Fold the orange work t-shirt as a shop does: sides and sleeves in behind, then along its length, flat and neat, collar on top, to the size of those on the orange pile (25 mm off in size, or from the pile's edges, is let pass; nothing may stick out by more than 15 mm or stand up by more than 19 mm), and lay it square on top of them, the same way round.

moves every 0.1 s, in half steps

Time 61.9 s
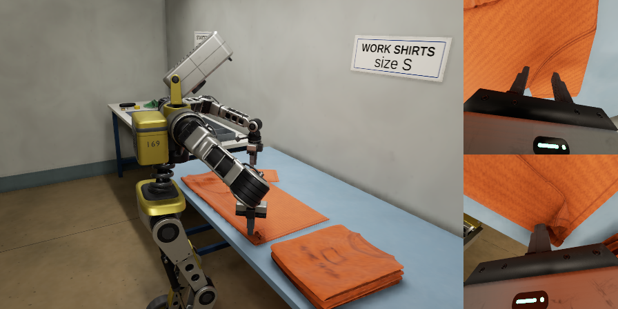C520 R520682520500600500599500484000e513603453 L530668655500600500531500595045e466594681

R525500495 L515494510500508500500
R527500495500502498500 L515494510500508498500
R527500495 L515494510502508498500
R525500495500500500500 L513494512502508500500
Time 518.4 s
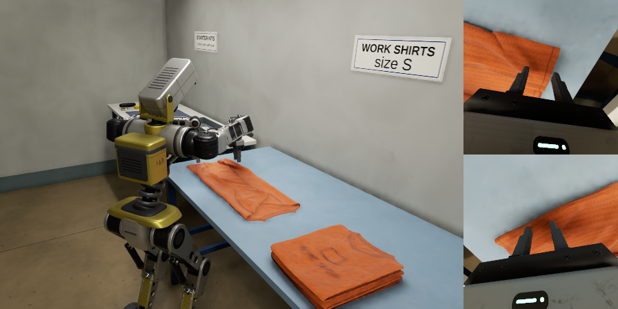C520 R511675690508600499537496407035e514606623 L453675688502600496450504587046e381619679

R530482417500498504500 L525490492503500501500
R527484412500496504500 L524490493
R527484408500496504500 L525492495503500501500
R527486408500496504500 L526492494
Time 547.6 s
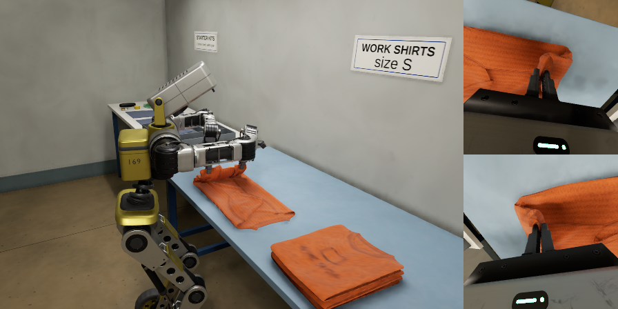C520 R513665641483594530545535417005e513610553 L473664622493599512453486587008e465613686

R493500507 L495500505500498500500 B500500496
R495500507500498500500 L495500503500498500500 B500500497
R495500505 L497500504500498500500
R496498503 L498500502
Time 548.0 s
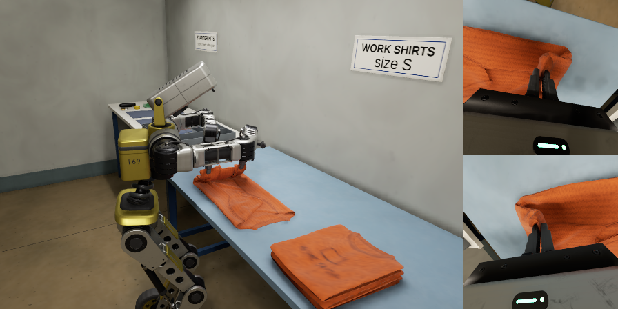C520 R513665642483594530545535418005e512610554 L473664622493599512452486587008e465613687

R497498504500498500500 L498500502
R499500504
L500500502500498500500
R500500500
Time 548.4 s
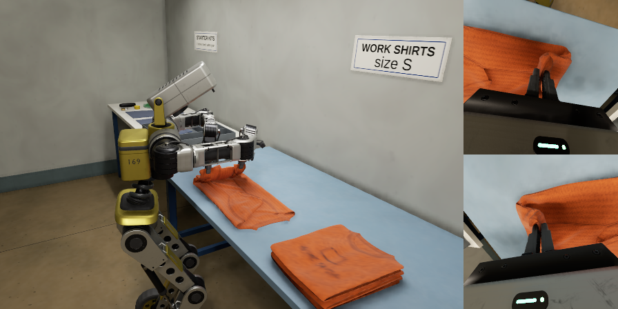C520 R512665642483594530546535418005e511610554 L473664622493599512452486587008e465613687

hold
hold
R505500493 L505500493
R508500483 L508500483
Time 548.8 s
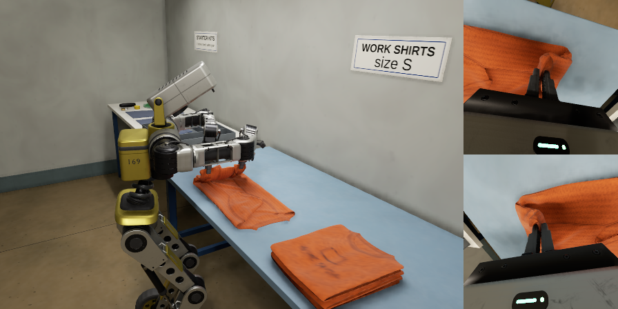C520 R513665641483594530546535418005e512610554 L473664621493599512452486586008e465613686

R511500477 L511500477
R513498476 L513500476
R514498474 L516500474
R516500472 L516500472
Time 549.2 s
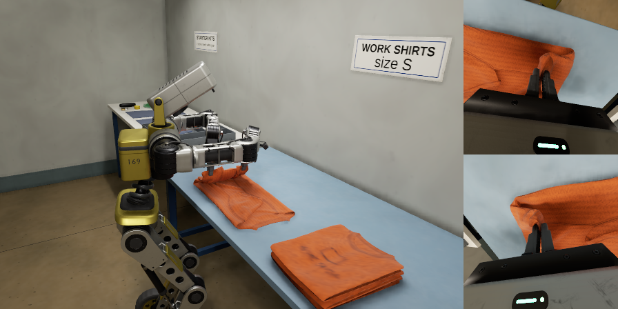C520 R516665636483594530546535418005e514610548 L476664616493599512452486586008e471614682

R516500470500500502500 L516500470
R516500468 L516500470
R519498466 L518500468
R519498466 L519500464
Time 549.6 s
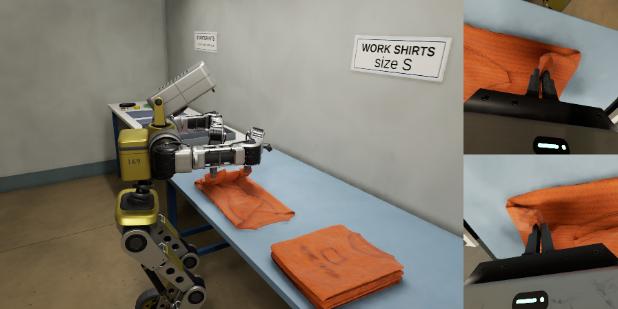C520 R520664628483594530546535418005e517610542 L480664609493599512452486586008e477614675

R519498464 L519500462500502500500
R519500462 L519500464
R521500460500502500500 L521500462
R521500460 L521500460
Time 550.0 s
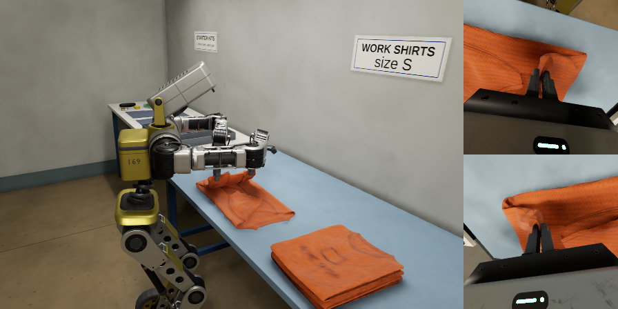C520 R524664620483594530545535418005e519610534 L485664601493599512452486587008e483614667

R521500460 L521500460
R521500460502500502500 L521500460e521482464
R522500458 L524500459e521470464
R524500457 L524500457e521474460
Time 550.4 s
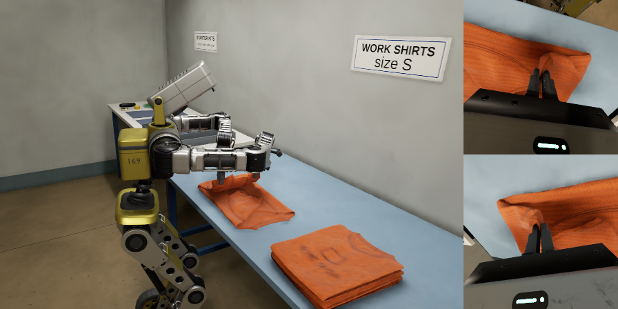C520 R529664611482593531545536418005e520610525 L490665592493599512452486587008e488611658

R524500457 L522500458498502500500
R524498459 L524498459
R522498458 L524498459
R522502458 L522502458
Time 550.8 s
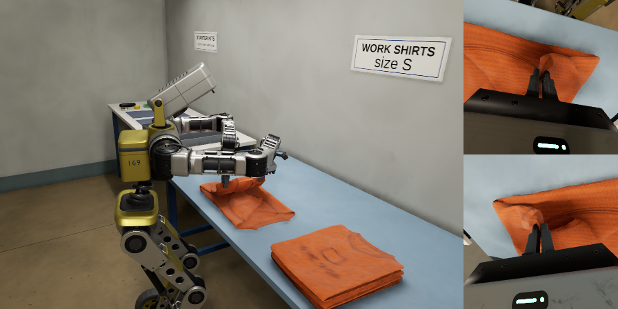C520 R534664602482593531545536418005e520611517 L495664582493599512453486587008e492610649

R524502459500502502500 L522502458
R524502459 L524502459
R524502457 L524502459
R522502458 L522502458
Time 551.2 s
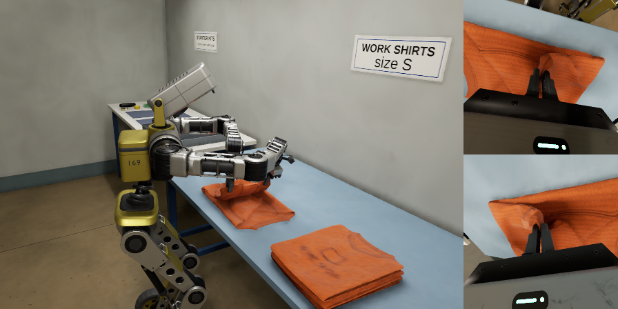C520 R539665592482593531544536418005e520611510 L500665573493599512453486587008e494610639

R522504458 L522502458
R521504460 L523502461
R521504460 L521504462500502500500
R521504462e495496477 L521506462
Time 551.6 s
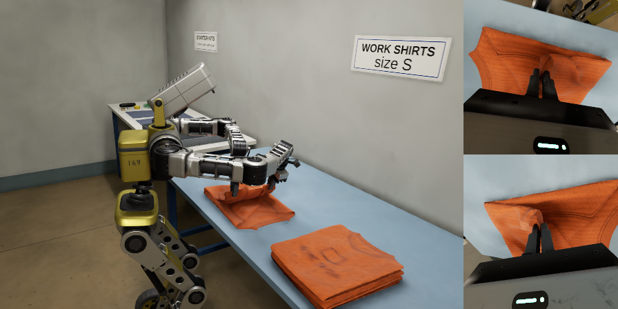C520 R544665584482593531544536418005e519612504 L504666565492599512454486588008e495611630

R521506464502502502500 L521506464
R519508466 L519508466
R517512466 L516512468
R516512470 L516510470
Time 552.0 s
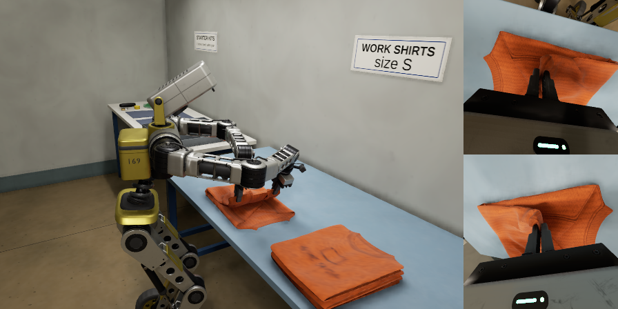C520 R548667576481593532543537418005e518612499 L508668557492599512454486588008e495611621

R516512472 L516512472
R516514474 L516514474
R513514478 L513514478
R511514479 L511514479
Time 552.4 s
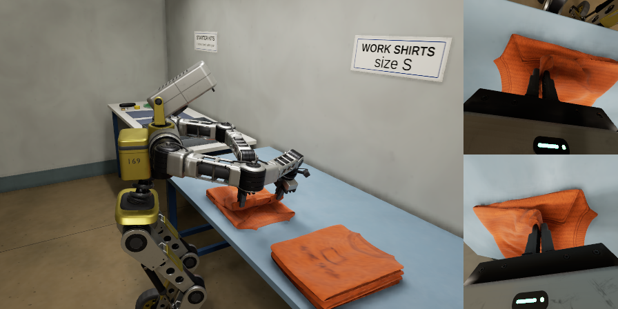C520 R551670571481593532543537418005e517614497 L511670552492599512454486588008e494612615

R511514481 L509514481500502498500
R508512483 L508512485
R505508491 L505506491
L503502496
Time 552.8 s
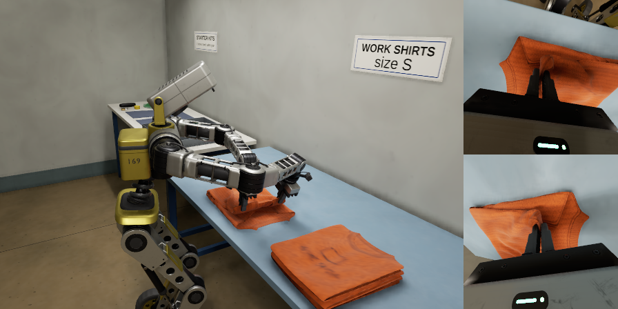C520 R552673568481593532543537418005e516615496 L513672549493599512454486588008e493614610

R500500500
hold
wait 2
R500502498498502500500 L500504498498500500500
R503506496496502497500 L503508496496500499500
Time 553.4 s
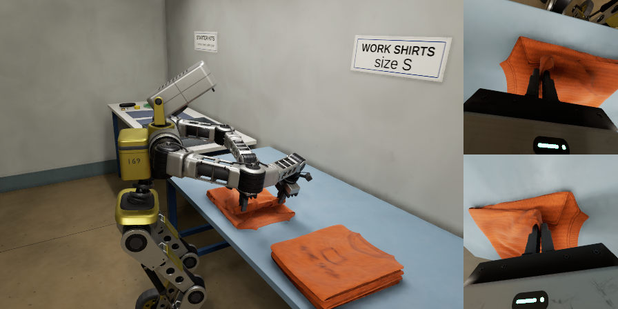C520 R552673568482593531542536417005e516615496 L513673549494599511454487588008e493614610

R503510494494500497500 L503510494494500497500
R503512494494500497500 L503512494494500497500
R505512495493500495500 L503514494494500497500
R505514495493500495500 L503514492494500497500
